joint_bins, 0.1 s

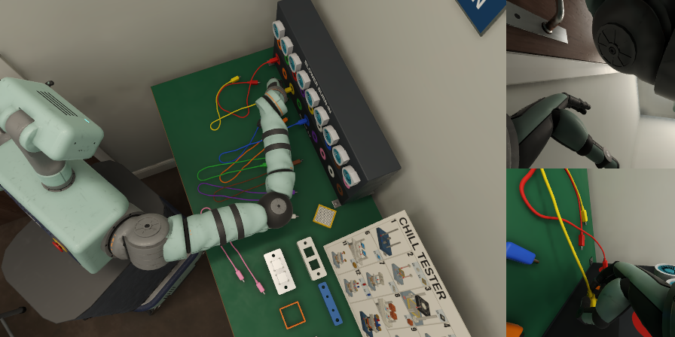R joints 79 56 -58 86 69 -51 -5, 714 -182 849, 55 -28 -79, 47 88 2, 6, tips 15 26 91, 15 51 92, 6 36 60. L joints -30 23 -18 144 0 80 27, 238 229 1001, 48 -50 72, -5 -83 -55, 81, tips 13 10 103, 18 -89 104, 3 -90 105. Torso joints 138. Base. Camera 187 -480 1875, 24 20 -95, 63 -78 0

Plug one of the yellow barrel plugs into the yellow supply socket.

127 128 128 129 127 128 129 9 128 129 129 128 124 128 128 128 128 128 128 128 128 128 128 128 255 128 128 128 128 128 128 128 128 128 128 128 128 128
